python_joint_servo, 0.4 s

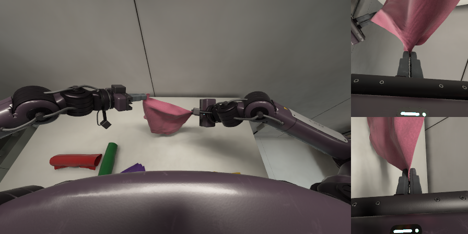R joints 40 61 -54 133 -51 -36 -146, 448 -90 1161, 54 41 -73, 80 0 59, 2. L joints 106 90 -114 138 -25 0 -79, 448 132 1270, 53 -68 -50, 66 71 -27, 2. Torso joints 944. Base. Head 0 58. Camera 123 0 1641, 53 0 -85, 0 -100 0
right.servo_j([0.706, 1.059, -0.942, 2.318, -0.897, -0.623, -2.545])
right.gripper.move(0.002)
left.servo_j([1.845, 1.563, -1.984, 2.410, -0.432, 0.006, -1.383])
left.gripper.move(0.002)
torso.move(0.944)
base.move(0.000, 0.000, 0.000)
head.move(0.000, 1.013)

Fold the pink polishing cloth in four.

right.servo_j([0.759, 1.001, -0.957, 2.359, -1.022, -0.792, -2.428])
right.gripper.move(0.003)
left.servo_j([1.806, 1.539, -1.985, 2.476, -0.418, -0.232, -1.113])
left.gripper.move(0.003)
head.move(0.000, 1.012)
